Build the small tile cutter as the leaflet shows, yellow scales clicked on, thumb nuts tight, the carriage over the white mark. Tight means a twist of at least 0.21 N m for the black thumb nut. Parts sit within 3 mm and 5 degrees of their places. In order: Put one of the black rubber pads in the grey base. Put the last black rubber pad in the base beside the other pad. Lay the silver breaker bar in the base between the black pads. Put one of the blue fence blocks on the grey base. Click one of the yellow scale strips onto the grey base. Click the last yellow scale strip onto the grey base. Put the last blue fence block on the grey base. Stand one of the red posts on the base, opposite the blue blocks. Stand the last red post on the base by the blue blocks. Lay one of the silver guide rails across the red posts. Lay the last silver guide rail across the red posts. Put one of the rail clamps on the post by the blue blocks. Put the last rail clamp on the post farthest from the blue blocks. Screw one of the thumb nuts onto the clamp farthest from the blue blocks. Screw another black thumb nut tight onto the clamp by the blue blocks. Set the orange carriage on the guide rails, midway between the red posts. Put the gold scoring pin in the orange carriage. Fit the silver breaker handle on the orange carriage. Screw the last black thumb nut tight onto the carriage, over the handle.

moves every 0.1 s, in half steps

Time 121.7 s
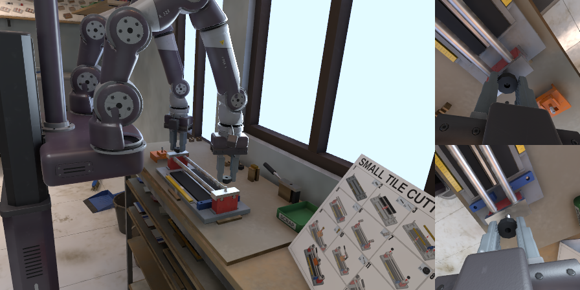C518 R511593461500600500598500520027e481474450 L467600537499600500412499547029e438479529

L498498499500612500500
L498498499500588500500
L498498499500544500500
L498498499500512500500
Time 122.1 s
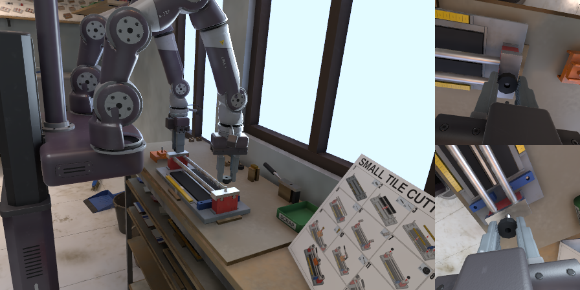C518 R511592461500600500598500520027e481474450 L467600537499600500454500589029e438479529

hold
hold
L498498499500500500510
L498498499500500500509
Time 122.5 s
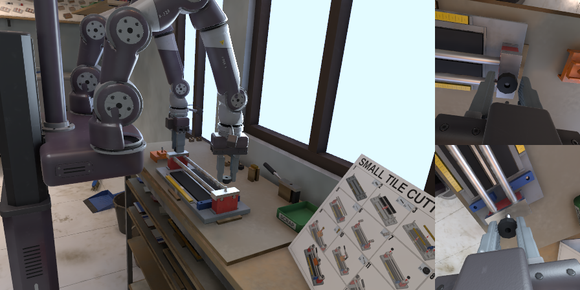C518 R511592461500600500598500520027e481474450 L467600537499600500454500589038e438479529

hold
hold
R498502499501496498500 L497500501500476500500
R498506499501490498500 L497500501500432500500
R500508500500488500500 L498498499500400500500
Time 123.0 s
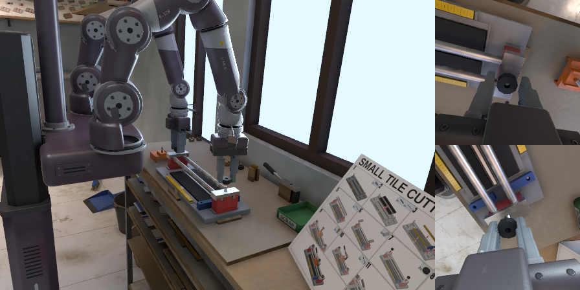C518 R511593460500600500597500523027e481474450 L467600537499600500436499577038e438479529

R499510502 L498498499500390500500
R497512501 L498498499500390500500
R497512498 L497498501500390500500
R497512498 L497498501500390500500
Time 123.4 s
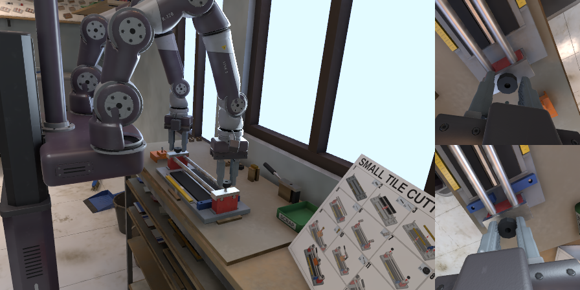C518 R511596460500600500597500526027e483476451 L467600537499600499400499508038e438479529

R497510501 L498498499500388500500
R497508501 L498500499502388501500
R498506499 L498500499502390501500
R498504499 L498498499500390500500
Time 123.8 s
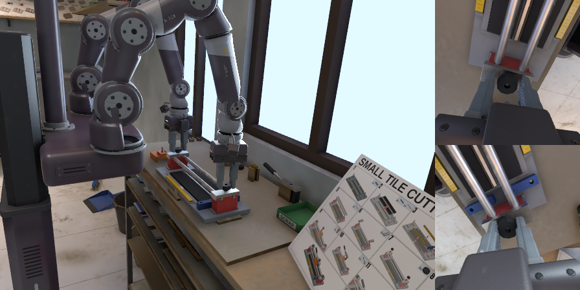C518 R511598461500600500597500526027e485477451 L467600537499600500425499433038e438479529

L497498501500388500500
L497498501500388500500
L498500499500390500500
L498500499501390498500
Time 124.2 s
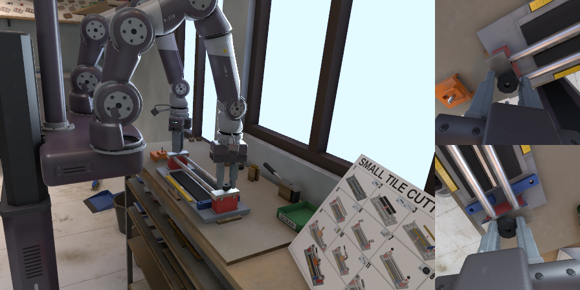C518 R511598461500600500597500526027e485477451 L467600537499600500497500400038e438479529

L500498500501390498500
L500498500500388500500
L498498499498388499500
L498498499500390500500
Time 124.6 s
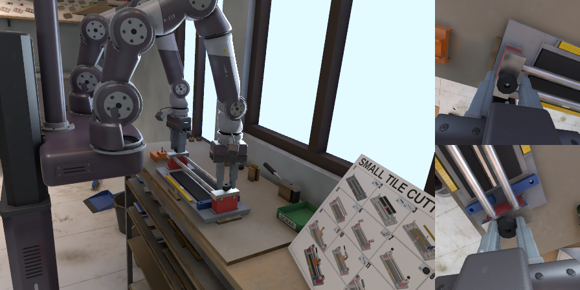C518 R511598461500600500597500526027e485477451 L467600537499600500570501429038e438479529

L498498499500390500500
L500498500500388500500
L498498499501388498500
L498498499501390498500
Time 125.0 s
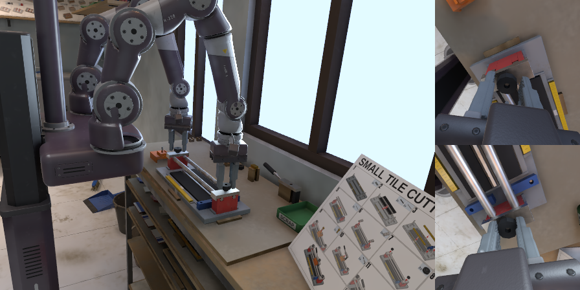C518 R511598461500600500597500526027e485477451 L467600537499600500600501502038e438479529

L498500499500390500500
L500500500500390500500
L500498500500390500500
L498498499501388498500
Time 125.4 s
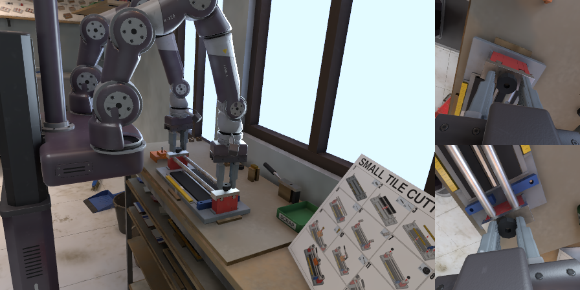C518 R511598461500600500597500526027e485477451 L467600537498600500568501573038e438479529

L498498499501388498500
L498498499500414500500
L498498499500456500500
hold
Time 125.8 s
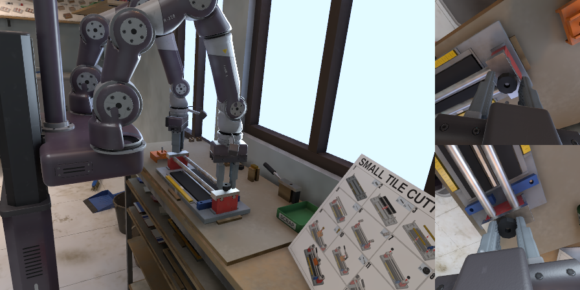C518 R511598461500600500597500526027e485477451 L467600537499600500515500599038e438479529

hold
hold
L500500500500500500463
hold
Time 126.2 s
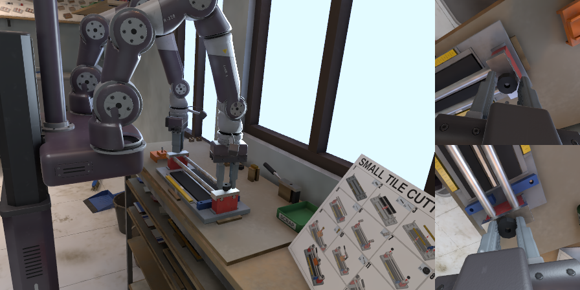C518 R511598461500600500597500526027e485478451 L467600537499600500515500599028e438479529

hold
hold
R498502499500524500500 L498498499500526500500
R498502499500566500500 L498498499500568500500
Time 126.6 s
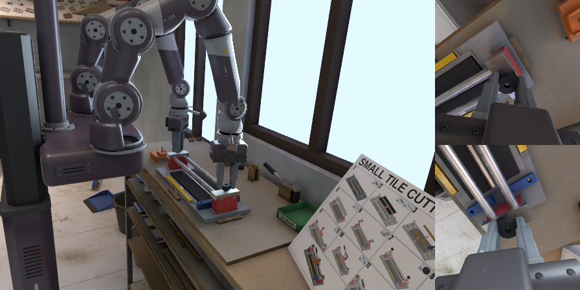C518 R511598461500600500599500514027e485477451 L467600537499600500528500596027e438479529

R498504499500598500500 L498498499500598500500
R498504499500610500500 L498498499500610500500
R500504500500610500500e505504503 L498498499500612500500e494504499
R500502500500610500500 L498498499500612500500
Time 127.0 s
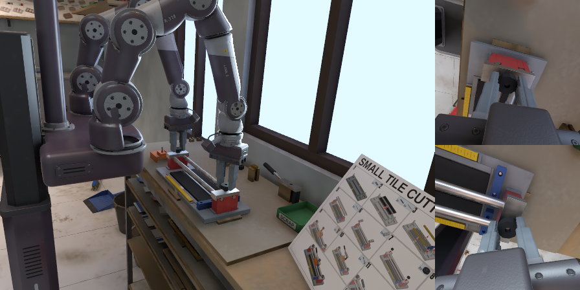C518 R511598461500600500580500440027e485478451 L467600537499600500588501548027e438479529

R500502500501612498500 L498498499500610500500
R499502497501612498500 L498498499500610500500
R499504497502612501500 L498498499500612500500
R499504497500612500500 L498498499500612500500
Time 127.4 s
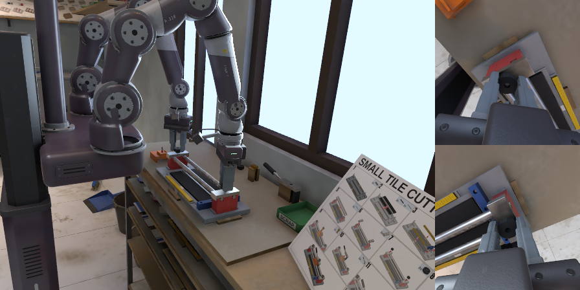C518 R511598460500600500513500401027e485478451 L467600537499600500595501470027e438480529

R499504497500612500500 L498498499500610500500
R499504497500610500500 L498498499500610500500
R499504497500610500500 L498498499500612500500
R499504497501612498500 L498498499500612500500
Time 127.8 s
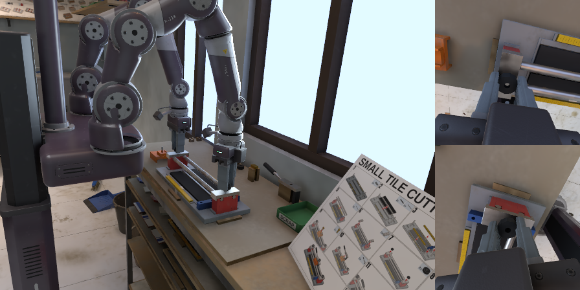C518 R511598460500600500438500422027e485478451 L467600537499600500544500410027e438480529

R499504497500612500500 L498498499502610501500
R499502497500612500500 L498498499502610501500
R499502497500612500500 L498498499500612500500
R499502497500610500500 L498498499502612501500
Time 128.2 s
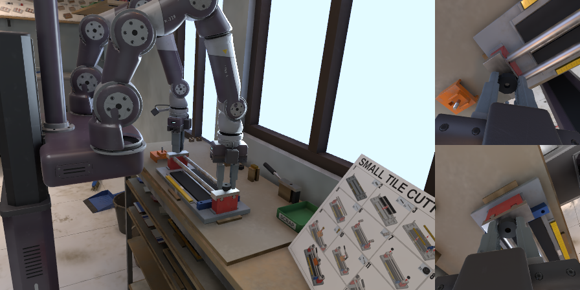C518 R511598460500600500400500490027e485478451 L467600537499600500466499406027e438480529

R499502497500610500500 L498498499502612501500
R497504498500612500500 L498498499500612500500
R497504498500612500500 L498498499500610500500
R497504498500612500500 L498498499502610501500
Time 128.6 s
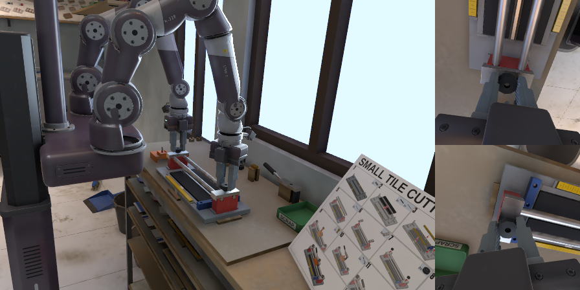C518 R511598460500600500424500565027e485478451 L467600537499600500408499460027e438480529

R497504498500588500500 L498498499500612500500
R497502498500544500500 L498498499500612500500
R497502498500512500500 L498498499500610500500
L498498499500610500500
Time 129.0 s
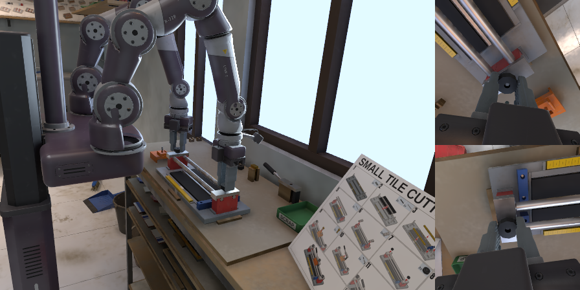C518 R511598460500600500446500584027e485477451 L467600537499600500408499539027e438480529

L498498499500612500500
L498498499500612500500
L498498499500586500500
L498498499500544500500
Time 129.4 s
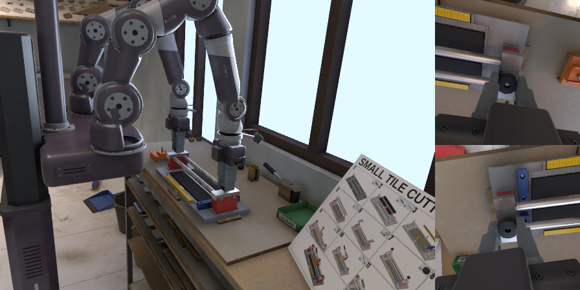C518 R511598460500600500446500584027e485477451 L467600537499600500453500588027e438480529

hold
hold
hold
R497502498500500500510 L498498499500500500510
hold
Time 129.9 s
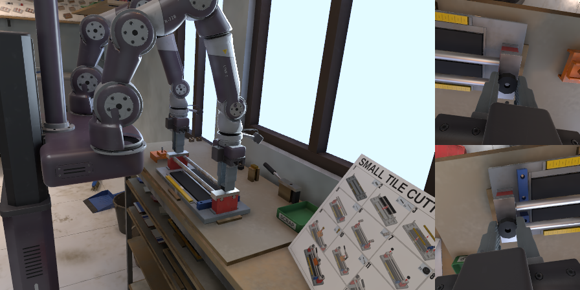C518 R511598460500600500446500584032e485477451 L467600537499600500455500589035e438480529

hold
R500500500
R500498500500476500500 L497498501500474500500
R498498499500434500500 L497500501500432500500
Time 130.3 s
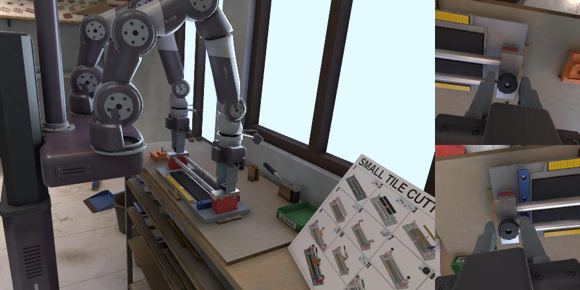C518 R511599460500600500441500581037e485478451 L467600537499600500449500586037e438479529

R498498499500402500500 L498500499500402500500
R497498501500390500500 L498498499501390498500
R497498501500388500500 L500498500501388498500
R498498499500390500500 L497498501500390500500
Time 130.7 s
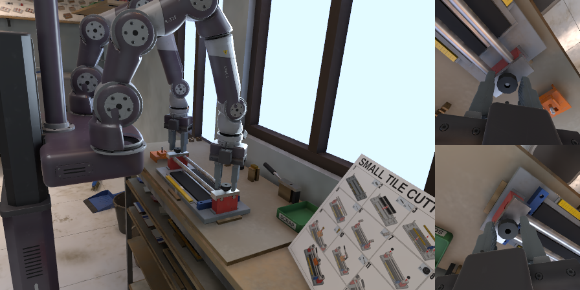C518 R511599460500600500402500518037e485478451 L467600537499600500404500528037e438479529

R498500499500390500500 L497500501500390500500
R498500499500390500500 L498500499500388500500
R497498501500388500500 L498500499500388500500
R497498501500388500500 L498498499500390500500
